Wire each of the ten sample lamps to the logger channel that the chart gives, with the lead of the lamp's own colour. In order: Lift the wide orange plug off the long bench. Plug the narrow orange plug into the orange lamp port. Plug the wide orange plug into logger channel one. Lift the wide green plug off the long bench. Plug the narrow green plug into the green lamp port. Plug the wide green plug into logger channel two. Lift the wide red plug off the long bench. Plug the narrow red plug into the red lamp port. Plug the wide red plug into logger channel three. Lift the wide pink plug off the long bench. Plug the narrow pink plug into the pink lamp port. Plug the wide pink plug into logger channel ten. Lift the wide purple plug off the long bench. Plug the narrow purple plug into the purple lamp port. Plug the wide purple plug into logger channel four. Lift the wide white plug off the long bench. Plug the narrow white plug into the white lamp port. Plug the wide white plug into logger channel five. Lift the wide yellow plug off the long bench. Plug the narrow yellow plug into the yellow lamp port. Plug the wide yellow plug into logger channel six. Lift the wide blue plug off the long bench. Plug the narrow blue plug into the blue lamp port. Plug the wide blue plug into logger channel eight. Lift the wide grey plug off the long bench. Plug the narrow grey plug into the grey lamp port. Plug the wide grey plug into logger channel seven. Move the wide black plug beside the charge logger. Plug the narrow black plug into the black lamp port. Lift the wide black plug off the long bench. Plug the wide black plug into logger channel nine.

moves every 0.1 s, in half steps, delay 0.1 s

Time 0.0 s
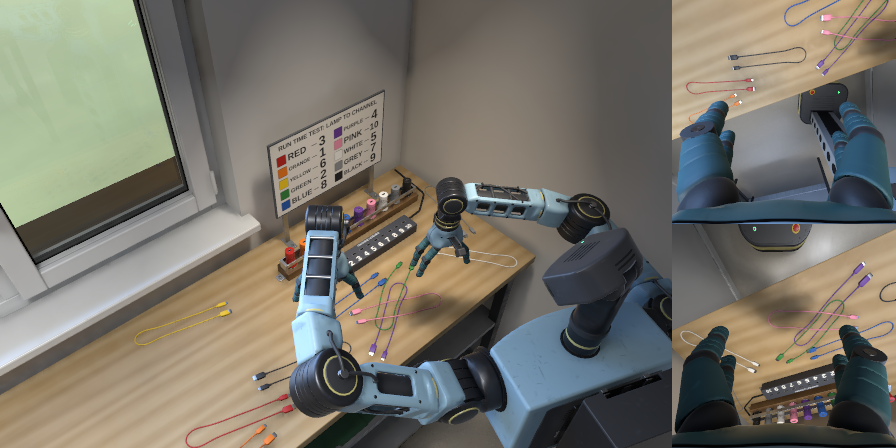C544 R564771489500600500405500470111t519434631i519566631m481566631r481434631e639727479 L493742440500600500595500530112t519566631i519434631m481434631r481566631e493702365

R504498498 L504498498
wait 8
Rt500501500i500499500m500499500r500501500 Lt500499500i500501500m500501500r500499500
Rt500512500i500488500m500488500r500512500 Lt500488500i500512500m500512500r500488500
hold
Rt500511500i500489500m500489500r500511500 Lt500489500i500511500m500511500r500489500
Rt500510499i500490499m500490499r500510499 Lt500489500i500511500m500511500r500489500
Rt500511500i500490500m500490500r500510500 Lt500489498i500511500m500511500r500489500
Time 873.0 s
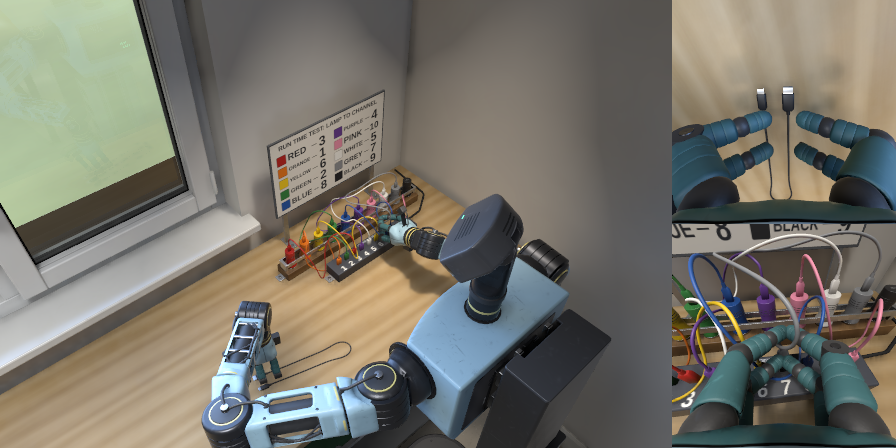C544 R534805557449538577584501555000t519498632i519508632m481504629r481493631e633789485 L451816441500600500462500592020t519518610i519482609m481482609r481518609e450742366

Re453546429
hold
hold
hold
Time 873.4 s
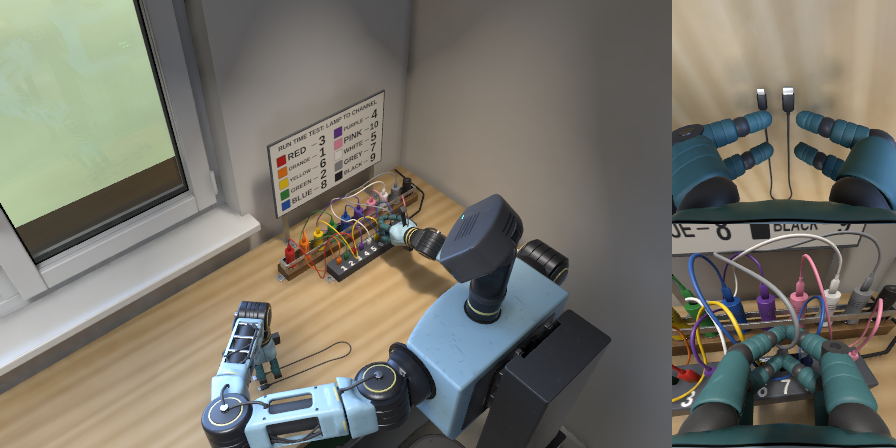C544 R534805557449538577584501555000t519498632i519508632m481504629r481493631e626797475 L451815441500600500462500592020t519518610i519482609m481482609r481518609e450742366

hold
hold
hold
hold
R502496499 L502486499t500502500i500499500m500499500r500501500
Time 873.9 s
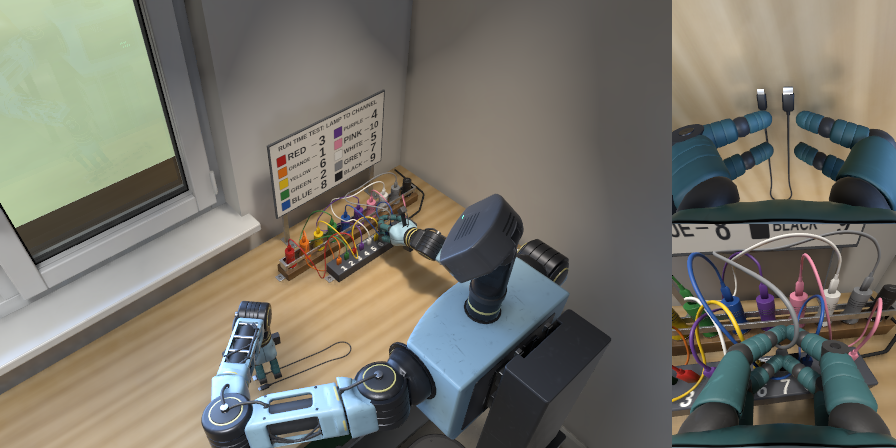C544 R534805557449538577584501555000t519498632i519508632m481504629r481493631e626797473 L451816441500600500462500592020t519518610i519482609m481482609r481518609e450742366

R502494499 L502468499
R503488496 L502438499
R505482496 L500412500
R505476496 L501394502501498502500e498466492
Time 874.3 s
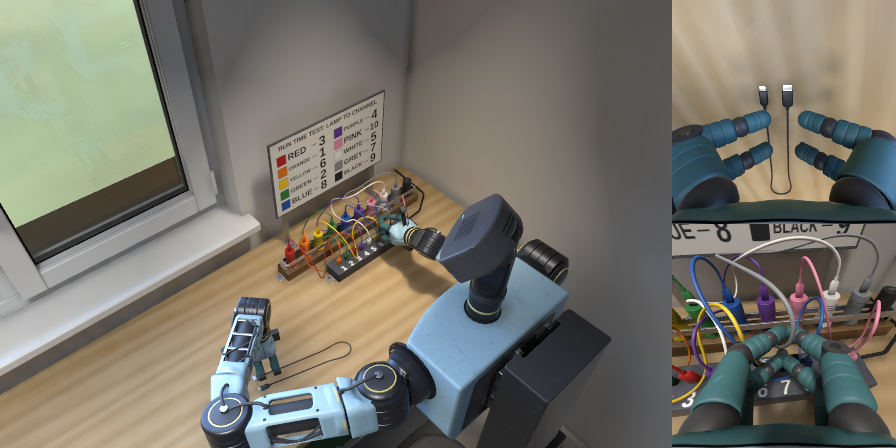C544 R534804557449538577584501555000t519498632i519508632m481504629r481493631e626797474 L451810441500600500462500592023t519520610i519481610m481481610r481519609e450741365

R506470495 L498386505501494506500e497462499
R506464493 L492400519502482519500
R509458491 L485418538506470532500
R510452489 L483442561516458548500
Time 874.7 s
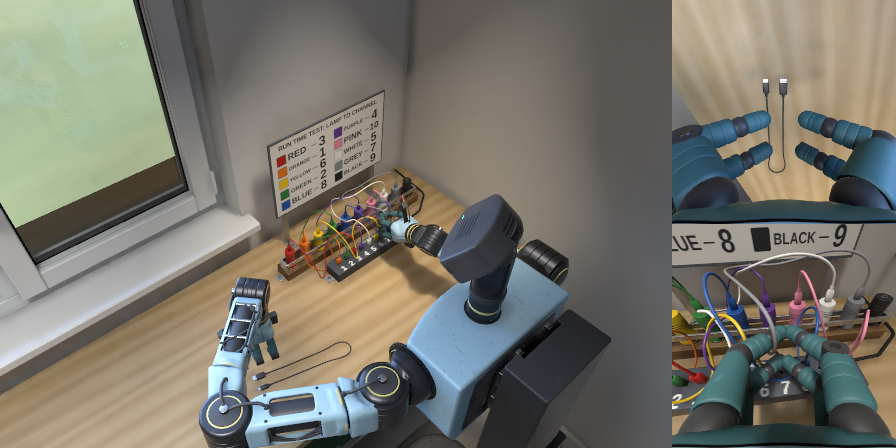C544 R535799556449538577584501555000t519498632i519508632m481504629r481493631e626797474 L450794442494600501457496590023t519520610i519481610m481481610r481519609e450736364

R514448487 L487458584530450559500
R516442482t500511494i500482491m500489495r500513493e510490515 L503472600546448560500
R517436479500498500500t500508496i500487494m500494497r500508496 L523478615561452555500
R517436474499490498500t500507497i500488495m500496498r500507497 L551484622576458544500
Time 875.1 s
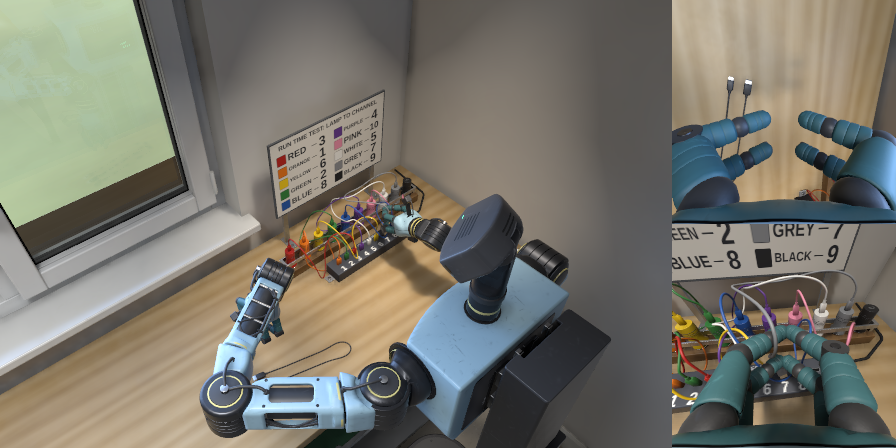C544 R537791554449538577584501555000t519497632i519508632m481504630r481493631e628796476 L447787455464593511441468574023t519520610i519481610m481481610r481519609e449734373

R515436471498480496500t500508496i500487494m500494497r500509496 L574486624586468532500
R510440464497464495500t500510495i500485493m500492496r500510495 L600490623594476517500
R507444459497450495500t500511495i500483492m500490495r500512494 L620494618600486506500
R506446451498438496500t500512494i500482491m500488494r500513493e589420548 L639496607600492492500
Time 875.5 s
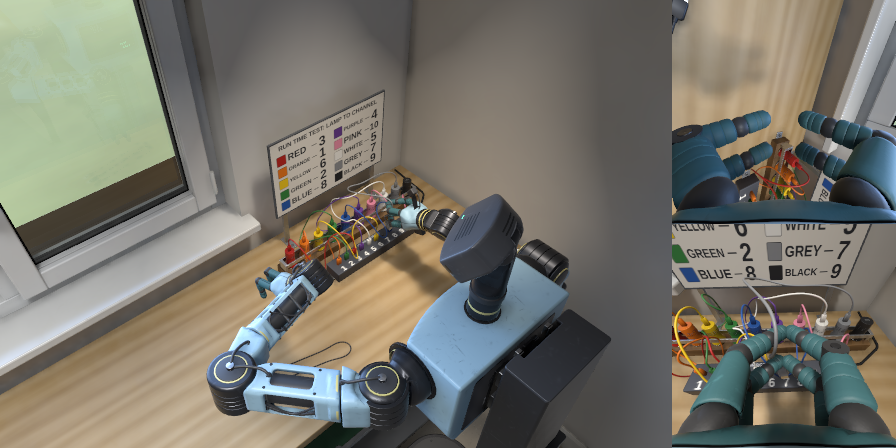C544 R538782549442540571577500564000t519497632i519508632m481505630r481493631e632792480 L458784475445573540438432539023t519520610i519481610m481481610r481519609e449738385

R503448445501430502500i500480490m500487494r500515493e598406544 L651498595600500482500
R504448443503428507500t500513493m500486493r500515492 L661498579597506472500
R501450442506428513500 L668498564596510464500e537582555
R500450445505432515500 L672496549591516455500
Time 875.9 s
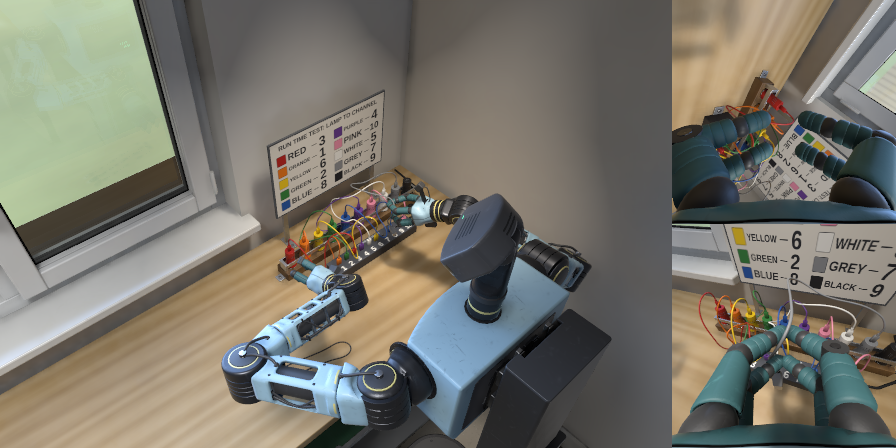C544 R538774540420540546550500587000t519498632i519508632m481504630r481493630e647780486 L481783491450549572430428500023t519520610i519481610m481481610r481519609e453748397

R498450448504434518500 L675496539589520449500
R496452453503438516500e517454521 L678494522586524444500
R493452457502440514500 L679494508584528440500
R491458462501446511500 L674492497578532436500e568590521
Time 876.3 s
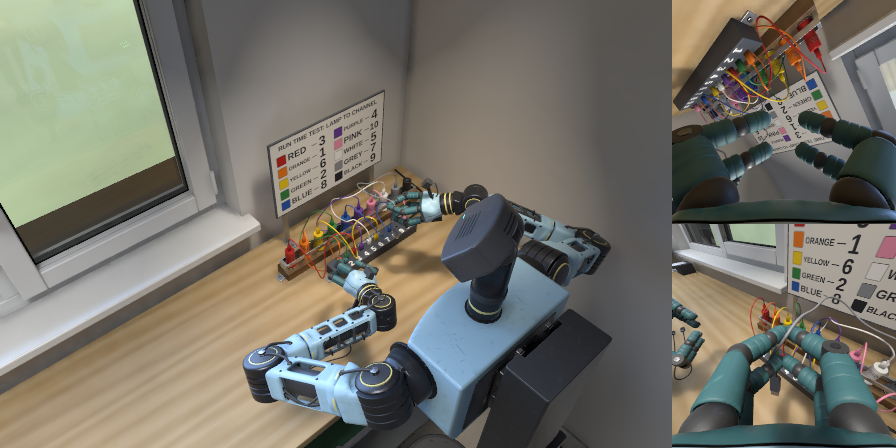C544 R537767531407533516517500599000t519498632i519508632m481504630r481493630e656766490 L508782498467521592413456479023t519520610i519481610m481481610r481519609e461762404

R491462467500452509500 L658490494571534440500e568578518
R494472474501462506500 L622488506557530451500e559554523
R495480480500474504500 L583488525541522465500e548532526
Rt500510495i500484492m500491496r500511495 L542488547524514480500
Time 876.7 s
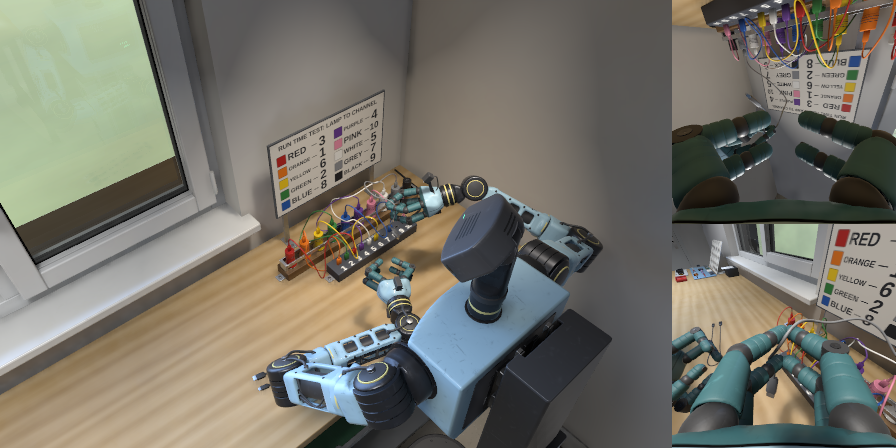C544 R536762526404529492492500600000t519498632i519508632m481504630r481493630e652768493 L531779498483494598402492483023t519520610i519481610m481481610r481519609e472775408

Rt500507497i500488495m500495498r500506497 L516490561
L501492557
R500498496501498502500 L496494544
Rr500507497 L496496524
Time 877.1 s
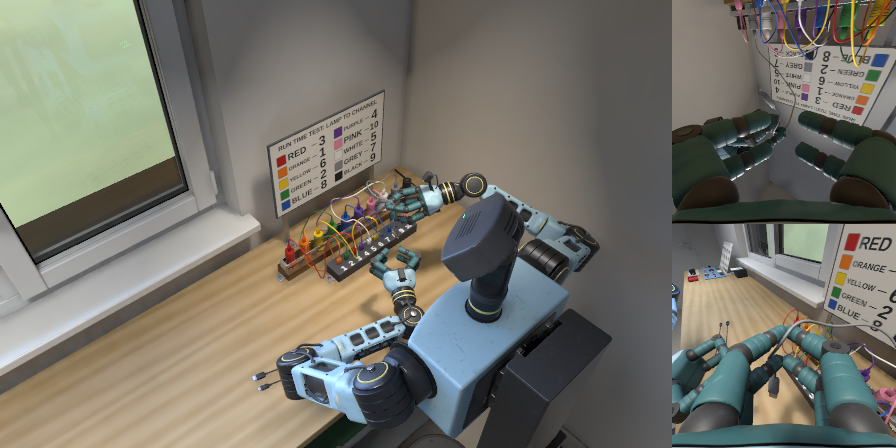C544 R536761526405528488488500599000t519497632i519508633m481505630r481493631e651768494 L534778507487487598401500487023t519520610i519481610m481481610r481519609e477776412

L498498510
R500498496500500500500
hold
hold
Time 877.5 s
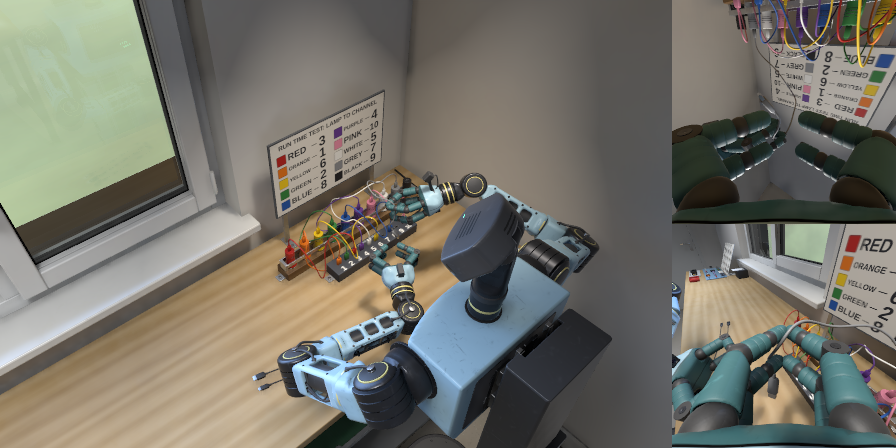C544 R536761525405527488487500599000t519497632i519508633m481505630r481493631e650769493 L534777510487487598401500487023t519520610i519481610m481481610r481519609e477775414

R499498498
hold
hold
hold
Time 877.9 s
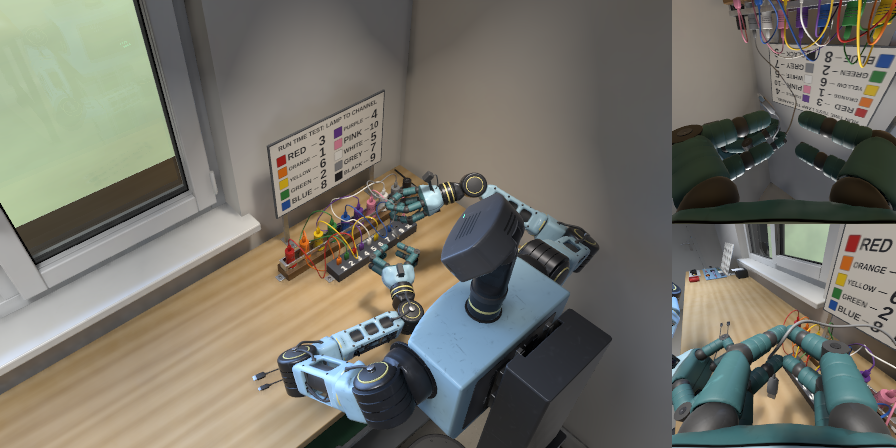C544 R536761525405527488487500599000t519497632i519508633m481505630r481493631e650769494 L534778510488488598401500487023t519520610i519481610m481481610r481519609e477775414

hold
hold
L498498496
R498500496
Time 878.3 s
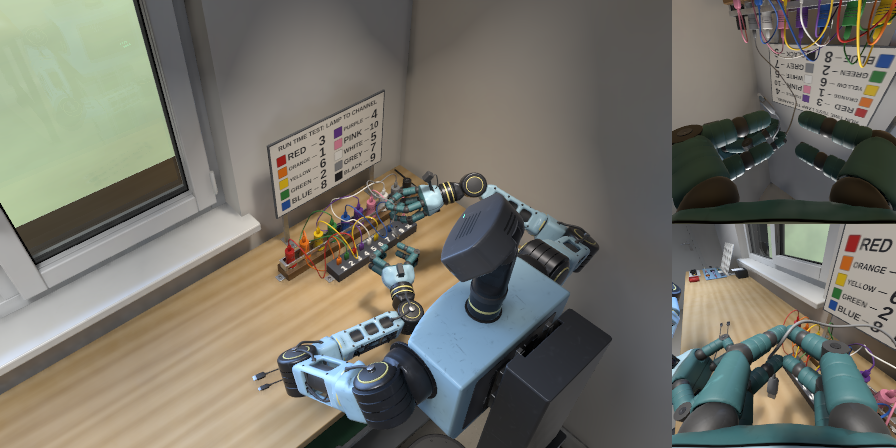C544 R536761525405527488487500599000t519497632i519508633m481505630r481493631e650769494 L534778510488488598401500487023t519520610i519481610m481481610r481519609e477775414

hold
hold
hold
L504506498501508488500
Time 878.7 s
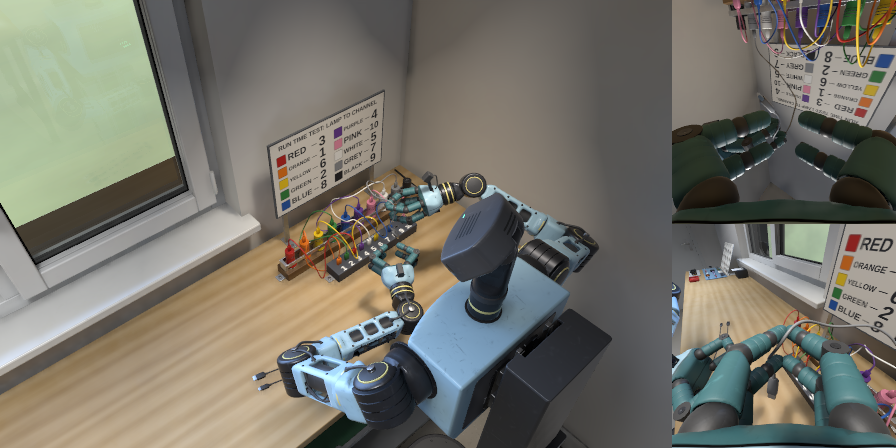C544 R536761525405527488487500599000t519497632i519508633m481505630r481493631e650769494 L534777509488488598401500487023t519520610i519481610m481481610r481519609e477775414

L509514500504518471500
L515524504507534446500
R500498496 L522532505510548427500e489512472
L523534511510552422500e493512477
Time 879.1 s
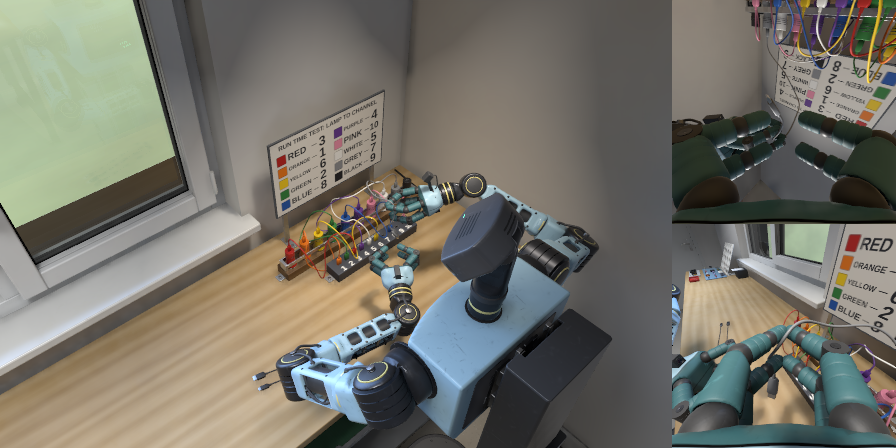C544 R536761525405527488487500599000t519497632i519508633m481505630r481493631e650769494 L536780510496486599401517498023t519520610i519481610m481481610r481519609e477776412

L524530518509548430500e502510490
L519516531506534451500
L514504540504520471500
L510496540
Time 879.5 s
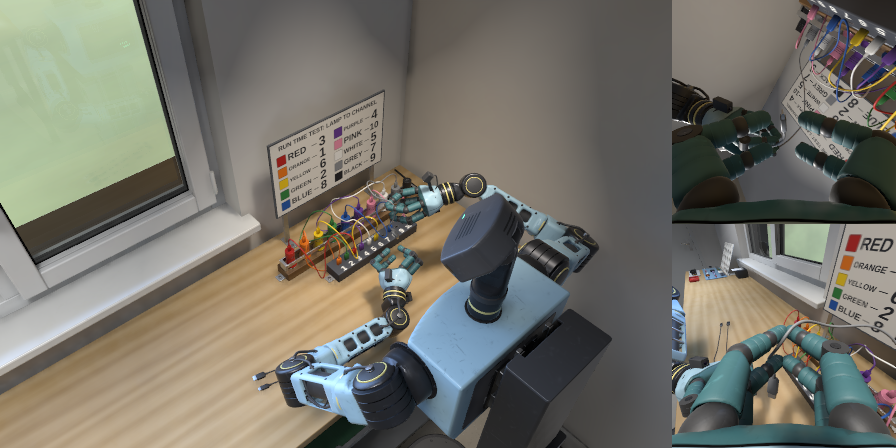C544 R536761525405528488487500599000t519497632i519508633m481505630r481493631e650769494 L540784514513480597416549521023t519520610i519481609m481481610r481519609e476778409

L506494531500504496500
L504496518
hold
hold
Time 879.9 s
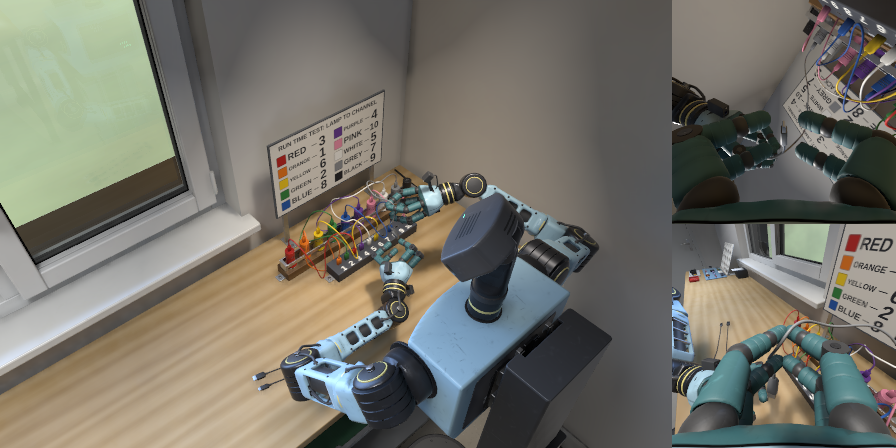C544 R536761525405527488487500599000t519497632i519508633m481505630r481493631e650769494 L541783519515479597418552524023t519520610i519481609m481481610r481519609e479778413

hold
hold
L500496500
L500496504
L502496513
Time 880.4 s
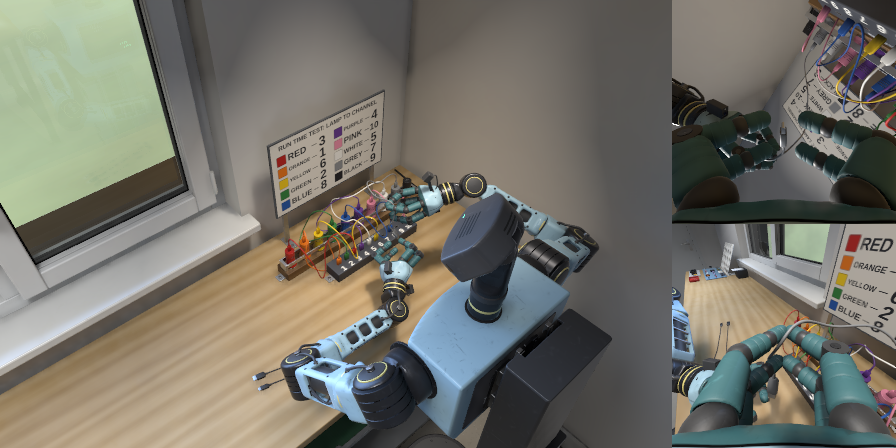C544 R536761525405527488487500599000t519497632i519508633m481505630r481493631e650769494 L541783519515480597418552524023t519520610i519481609m481481610r481519609e479778413

L505496520
L507494523
L505494524
L505494520
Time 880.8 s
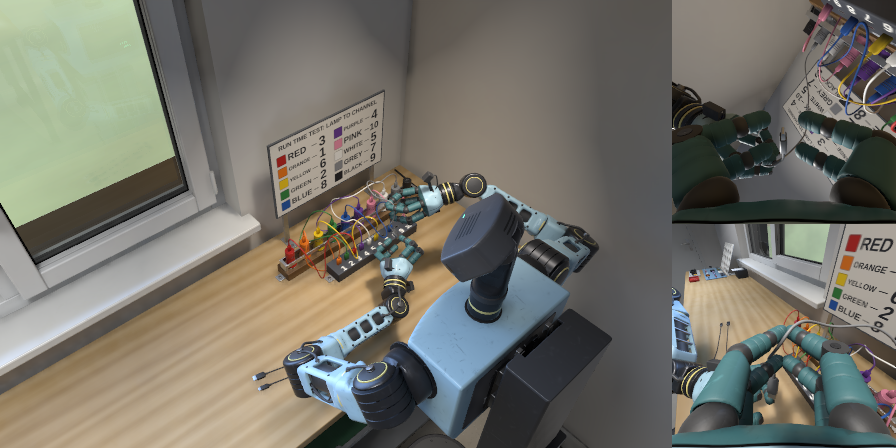C544 R536761525405527488487500599000t519497632i519508633m481505630r481493631e650769494 L541783522515480597418552524023t519520610i519481609m481481610r481519609e481778415

L502496514
hold
L501498502
hold
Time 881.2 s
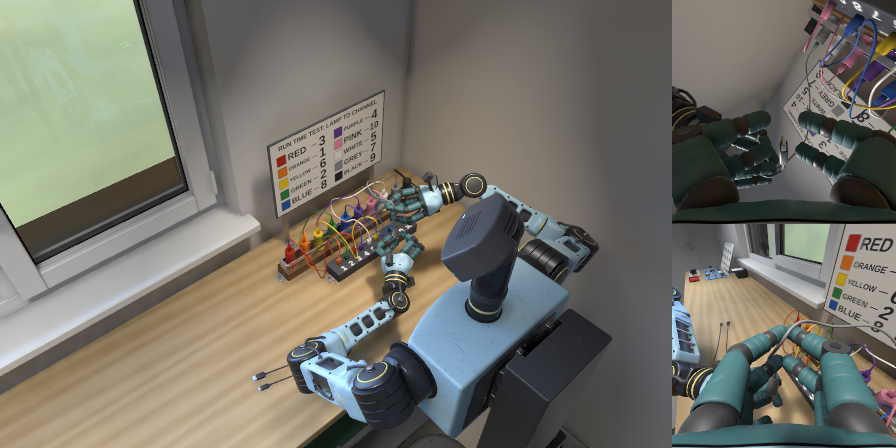C544 R536761525405527488487500599000t519497632i519508633m481505630r481493631e650769494 L542782525515480597418552524023t519520610i519481609m481481610r481519609e483777417

Lt500494500i500505500m500505500r500495500
hold
Li500505500m500505500r500495500
Lt500494500i500505500m500505500r500495500
